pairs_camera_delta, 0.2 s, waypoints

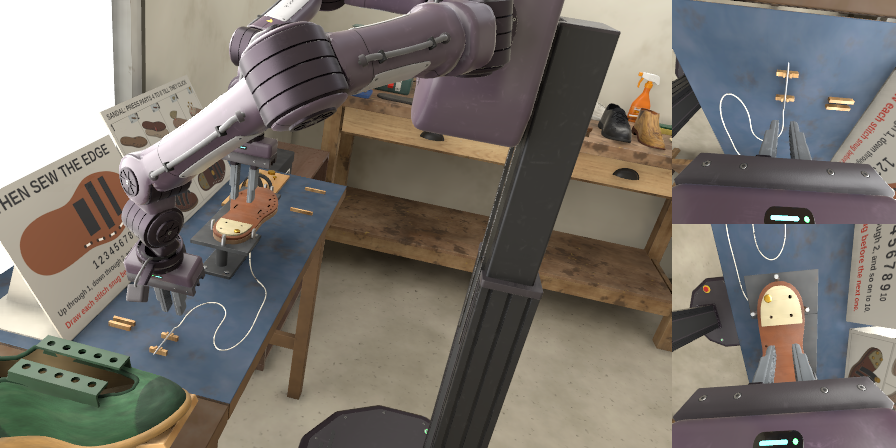R -187 -60 1146, -14 89 44, -97 -21 12, 22. L -274 137 964, -6 69 72, -97 -22 12, 14. Base. Camera 646, 14 -89 -44

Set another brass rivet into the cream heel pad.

R: position x=-3 y=-25 z=+47 rotation rx=+0.1 ry=+0.1 rz=-0.2 | L: position x=+0 y=+0 z=+0 | base forward=+0 left=+0 turn_left=+0.0
